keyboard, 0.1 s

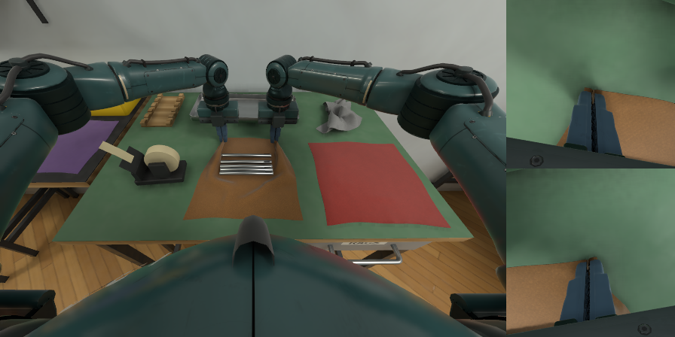R 70 392 458, 0 100 0, 100 0 1, 2. L -98 391 463, 0 100 0, 100 0 -1, 2. Base. Head 0 50. Camera 1225, 0 76 64, 100 0 0

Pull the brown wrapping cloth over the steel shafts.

R> r4 s2 x1 L> r4 s2 i1 x1
